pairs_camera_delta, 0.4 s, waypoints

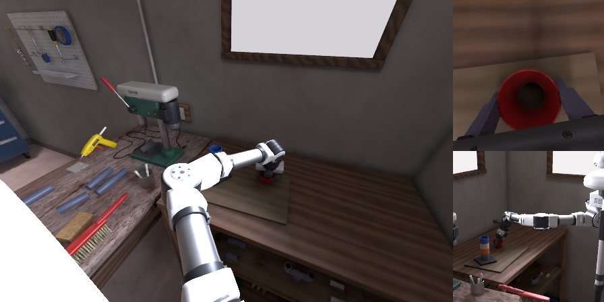R 189 114 835, 9 51 85, 97 14 -18, 74. Base. Camera 618, 0 -82 -57

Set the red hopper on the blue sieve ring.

position x=-3 y=-10 z=-7 rotation rx=+0.0 ry=-0.4 rz=-0.3 grip=-6 | base forward=+0 left=+0 turn_left=+0.0
